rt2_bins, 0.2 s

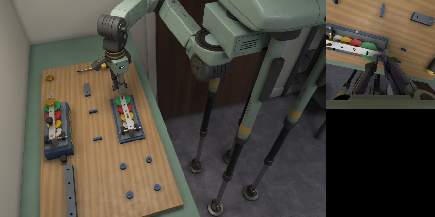R 541 -81 102, 0 0 -100, 19 -98 0, 14. Base. Camera 634 658 791, -22 -63 -74, -95 33 1

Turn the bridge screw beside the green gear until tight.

0 128 127 128 128 129 219 226 128 128 128
